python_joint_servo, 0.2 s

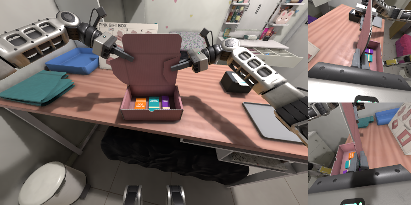R joints 65 37 -50 75 125 -72 -64, 536 -83 172, 0 94 -35, 100 0 1, 6. L joints 90 41 -79 73 138 -69 -64, 539 94 213, 0 -87 -50, -100 0 -1, 2. Torso joints 359. Base. Head 0 46. Camera 120 0 384, 70 0 -72, 0 -100 0
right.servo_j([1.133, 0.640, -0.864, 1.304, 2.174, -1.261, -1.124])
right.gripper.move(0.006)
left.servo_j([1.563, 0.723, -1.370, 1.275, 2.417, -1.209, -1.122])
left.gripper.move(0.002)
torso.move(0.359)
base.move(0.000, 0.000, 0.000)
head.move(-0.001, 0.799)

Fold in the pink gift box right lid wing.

right.servo_j([1.134, 0.627, -0.869, 1.303, 2.168, -1.242, -1.118])
right.gripper.move(0.000)
left.servo_j([1.558, 0.717, -1.375, 1.290, 2.413, -1.189, -1.115])
left.gripper.move(0.000)
